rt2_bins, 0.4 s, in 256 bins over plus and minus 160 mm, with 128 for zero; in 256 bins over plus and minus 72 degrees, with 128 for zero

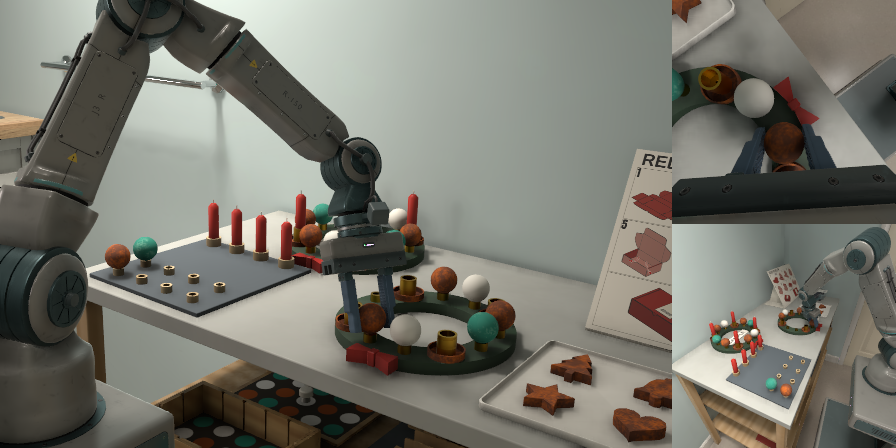R 437 -241 48, -19 -34 -92, -85 53 -1, 42. Base. Camera -449 -787 491, 79 55 -28, 58 -82 3

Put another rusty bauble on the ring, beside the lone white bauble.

0 128 128 128 128 128 128 135 128 128 128
